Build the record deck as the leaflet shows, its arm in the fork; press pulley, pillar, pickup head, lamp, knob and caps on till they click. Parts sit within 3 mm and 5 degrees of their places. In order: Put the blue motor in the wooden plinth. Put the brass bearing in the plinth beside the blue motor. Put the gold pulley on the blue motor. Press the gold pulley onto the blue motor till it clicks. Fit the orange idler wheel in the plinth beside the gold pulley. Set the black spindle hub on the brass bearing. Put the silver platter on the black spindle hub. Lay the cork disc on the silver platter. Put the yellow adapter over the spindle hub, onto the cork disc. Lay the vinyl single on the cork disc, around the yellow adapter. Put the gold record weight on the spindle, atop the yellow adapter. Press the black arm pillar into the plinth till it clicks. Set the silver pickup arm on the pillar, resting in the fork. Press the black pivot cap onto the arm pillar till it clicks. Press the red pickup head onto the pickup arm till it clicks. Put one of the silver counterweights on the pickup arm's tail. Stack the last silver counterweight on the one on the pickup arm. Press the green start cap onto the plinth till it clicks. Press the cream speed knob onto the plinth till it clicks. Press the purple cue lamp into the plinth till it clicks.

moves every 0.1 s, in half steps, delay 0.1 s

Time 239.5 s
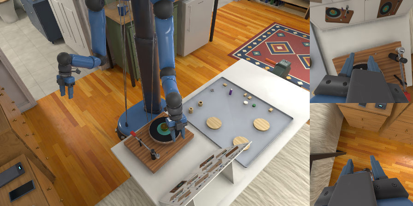C548 R353736483483592465410500543050e391726563 L518749412509596472406499467041e506718502

L577516574504480501500
L574518579506480502500
L570516581506480502500
L569516583504478501500
L566516583503478502500
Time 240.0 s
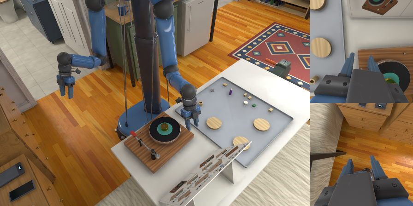C548 R353736483483592465410500543050e391726563 L538753433512597479414500449041e511724516

R500498503 L565516585505480503500
L561516587506480502500
L558518587506478502500
L557518589505478503500
L553518591505480503500
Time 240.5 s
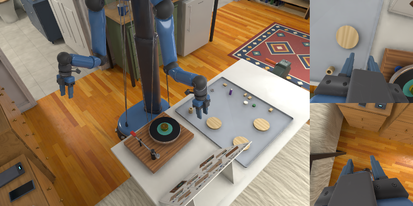C548 R353735483483592465410500543050e391726563 L555758457513598485426500433041e512728530

L551518594505478503500
L548516595505478503500
L545516595503478502500
L543518596503478502500
L540520596505478503500
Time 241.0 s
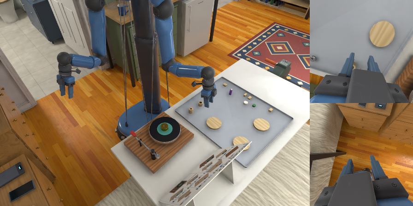C548 R353735483483592465410500543050e391726563 L569763483511599491441499419041e509729541

L539518598505476503500
L535518600505476503500
L532520601504476505500
R499500502 L530520600504476505500
L526518594504478505500
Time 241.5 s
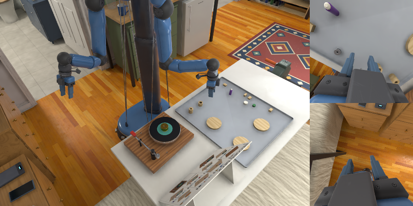C548 R353735483483592465410500543050e391726563 L578768510508600496460499408041e505730547

L522516584505480503500
L517512563503484502500
L513508544502490501500
L507504522502494501500
hold
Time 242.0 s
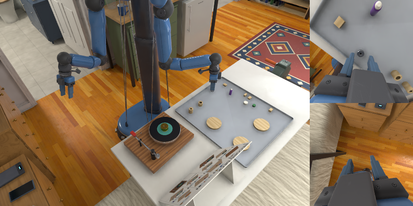C548 R353735483483592465410500543050e391726563 L583772528505600499474500403041e504730547

hold
hold
hold
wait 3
L501508498
L502518497
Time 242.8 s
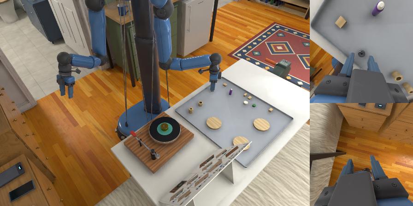C548 R353735483483592465410500543050e391726563 L583772528505600499475501403041e504730547

L504526498
L503530500
L500524500
L500516500
L500508500
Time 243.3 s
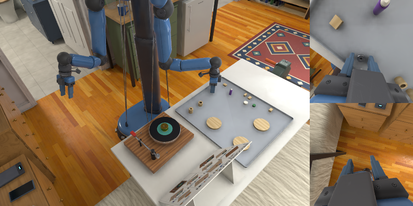C548 R353735483483592465410500543050e391726563 L584779527505600499475501403041e504730547

hold
hold
L500500500500500500460
hold
hold
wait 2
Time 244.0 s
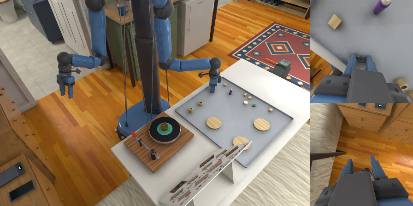C548 R353735483483592465410500543050e391726563 L584779527505600499475501403024e504730547

hold
L500496500
L498482496
L492468490500502500500
L475464466500508500500
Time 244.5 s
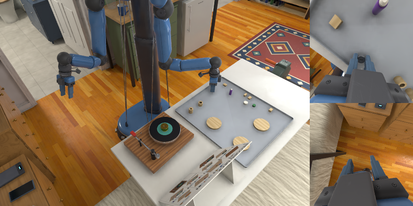C548 R353735483483592465410500543050e391726563 L583777527505600499475501403023e504730547

L456466437500514500500
L444470419500518500500
L439476413499520502500
L437478409499520502500
L438478407499520502500
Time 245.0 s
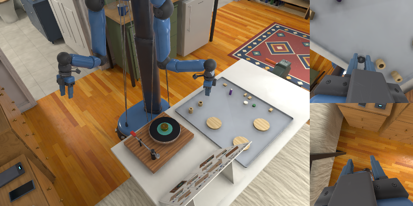C548 R353735483483592465410500543050e391726563 L570769508505600499461501408023e501730549

L438480407497520500500
L437480409496520502500
L436480406497520500500
L436478406497520500500
L438480407496520499500
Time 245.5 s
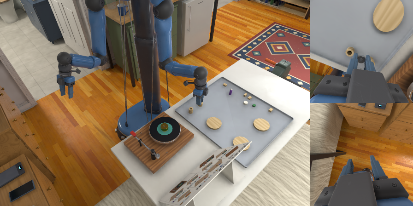C548 R353735483483592465410500543050e391726563 L553763483506600497444501417023e504730546

L439478406491520499500
L437478405491520499500
L436478406493522500500
L436480406496522499500
L436480406497520500500
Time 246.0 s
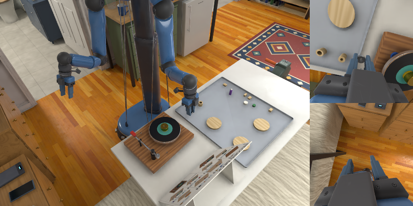C548 R353735483483592465410500543050e391726563 L536757458506599491429498429023e508729535

L436478406499520502500
L438478407500520503500
L437478409503520502500
L437478409506520502500
L437478409506520502500
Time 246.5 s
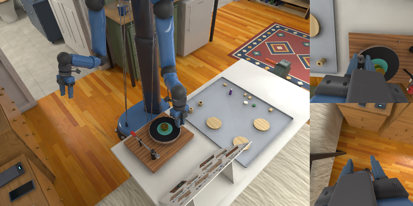C548 R353735483483592465410500543050e391726563 L518752432504600492417499444023e508723514

L436478411506520502500
L436478411504520501500
L437476409500520500500
L440478409497520500500
L438480410497520500500
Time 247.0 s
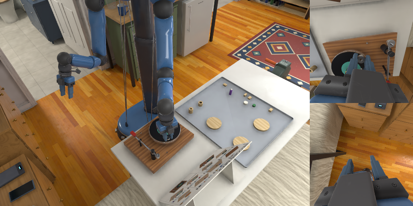C548 R353735483483592465410500543050e391726563 L500746408503600496408501460023e502709490

L442486415499518502500
L451496427499516502500
L469514454497510500500
L488526479
L499520494
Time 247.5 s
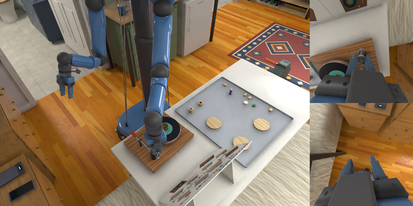C548 R353736483483592465410500543050e391726563 L488746390502600495404500473023e495690473

hold
L502500501500502500500
hold
L500500500500500500500
hold
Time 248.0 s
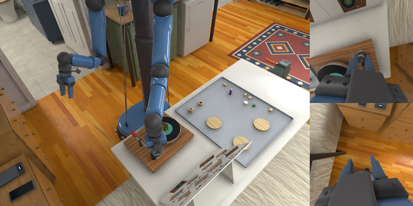C548 R353735483483592465410500543050e391726563 L488748389501600495403500474023e495689472

L503502500
L503502500
L500504500
L500508500
L500508500
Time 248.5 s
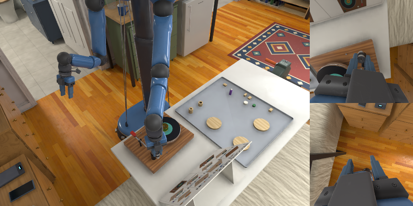C548 R353735483483592465410500543050e391726563 L488749389501600495404500474023e495689472

L500508500
L500508500
L500508500
L500508500
L500508500
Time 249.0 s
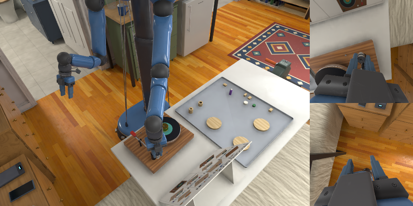C548 R353735483483592465410500543050e391726563 L488752389501600495404500474023e495688472

L500508500
L500508500
hold
hold
hold
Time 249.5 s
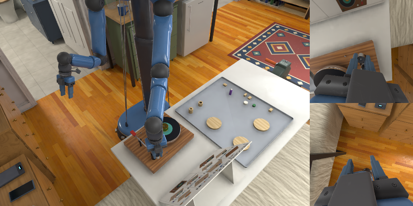C548 R353735483483592465410500543050e391726563 L488753389501600495404500474023e495688471

L500502503500500500513
hold
hold
hold
hold
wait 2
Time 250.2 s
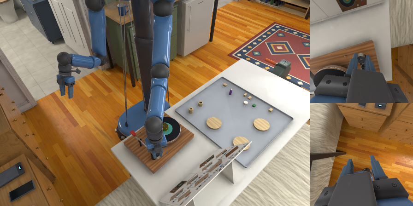C548 R353735483483592465410500543050e391726563 L488753389501600494404500474023e495689472

hold
hold
hold
L500496500
L500482500
L503464502
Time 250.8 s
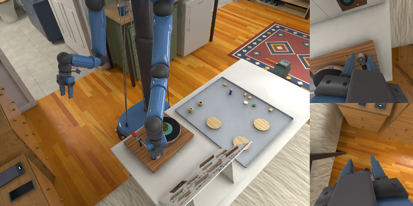C548 R353735483483592465410500543050e391726563 L488753389501600495404500474036e495689472

L524458514500496500500
L549464532500492500500
R502498501 L571482548500488500500
L586498555500486500500
L592510557498486499500
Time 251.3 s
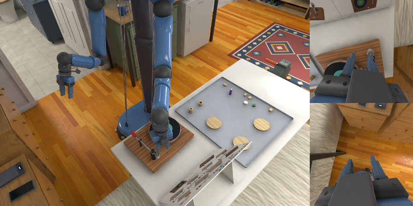C548 R353735483483592465410500543050e391726563 L497745395502600494405500468036e500697478

L592516557498486499500
L589518558500486500500
L587516557501486498500
L589516558500486497500
L589516558498484499500
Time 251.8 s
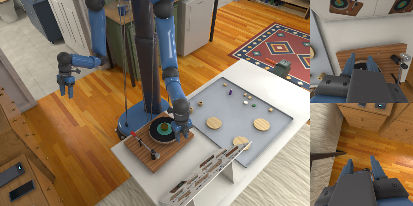C548 R353735483483592465410500543050e391726563 L522749411503600493410500456036e510710491

L589518558500484500500
L587516557501486498500
L589516555500486497500
L589516555498486499500
L589516558498486499500
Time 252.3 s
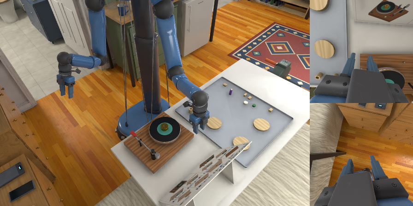C548 R353735483483592465410500543050e391726563 L547753426505600493417500444036e519717503

L589516558500486497500
L589516558500486497500
L587516557498484499500
L587516557500484500500
L589516558501486498500
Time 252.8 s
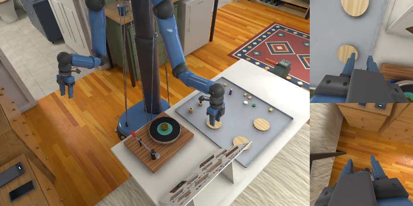C548 R353735483483592465410500543050e391726563 L571758442507599492426499433036e526719512

L590516556500486497500
L589516558500486497500
L587514557500486497500
L587514557500484497500
L590516556498484499500
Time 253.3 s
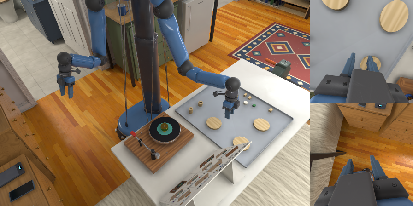C548 R353735483483592465410500543050e391726563 L596762458508599493436500424036e534718517

L589516558498486499500
L589514558500486497500
L587516557500486497500
L589514555500486497500
L587514557500486497500
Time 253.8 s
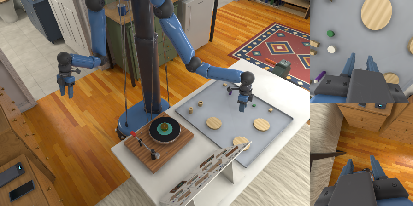C548 R353735483483592465410500543050e391726563 L620767473510599493447500415036e547714520

L581514552500486497500
L571512545501488498500
L555508534500492500500
L537504524498494499500
L518502513
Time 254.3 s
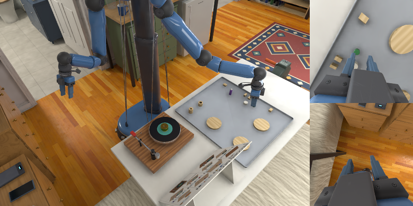C548 R353735483483592465410500543050e391726563 L641771486512599494457500410036e561704522

hold
L500498500
hold
L500502500
L502510501
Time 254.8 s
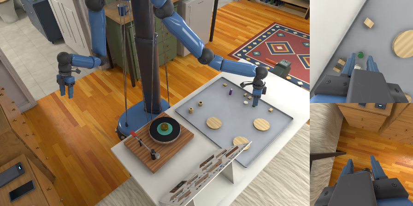C548 R353735483483592465410500543050e391726563 L643771488513599494458500409036e563703522

L503518500
L503524500501498498500
L500526500
L500522500500500500500
L500516500
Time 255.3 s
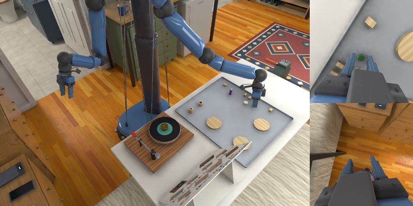C548 R353735483483592465410500543050e391726563 L643776488513599495459500409036e564701522

L500508500
hold
hold
L500500500500500500464
hold
hold
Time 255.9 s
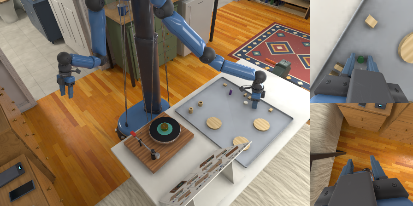C548 R353735483483592465410500543050e391726563 L643779488513599494459500409036e565700521

hold
hold
hold
L499496502
L497482500
L488468499500502500500
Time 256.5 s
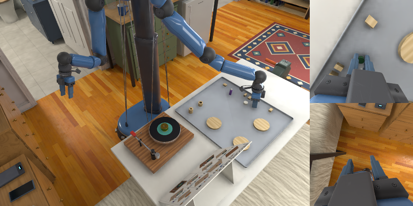C548 R353735483483592465410500543050e391726563 L644778488513599494459500409019e565701521

L461460492500510500500
L429462489500518500500
L409468487500522500500
L400472486502524501500
L395474485500524503500
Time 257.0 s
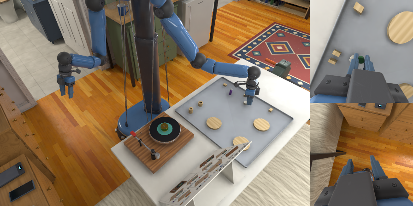C548 R353735483483592465410500543050e391726563 L630769486513599493449500414019e550713525

L395478485500524503500
L395482485502526501500
L394482484502526501500
L393484486499526502500
L393488486499526502500
